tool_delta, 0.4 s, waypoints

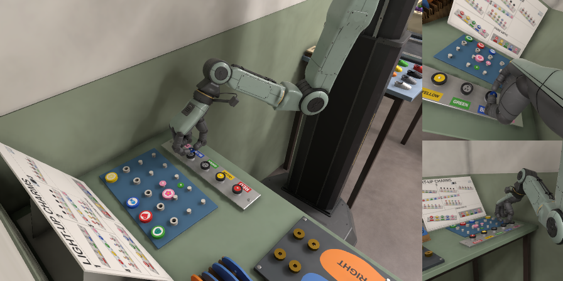R -54 676 733, 6 99 -10, -83 -1 -56, 4, tips 23 38 128, 24 71 131, 8 52 82, -13 50 73. Camera 1535, 1 65 76, 100 -1 0

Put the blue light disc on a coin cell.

R499502506501500500497t500502499i500498499m500500501r500500501
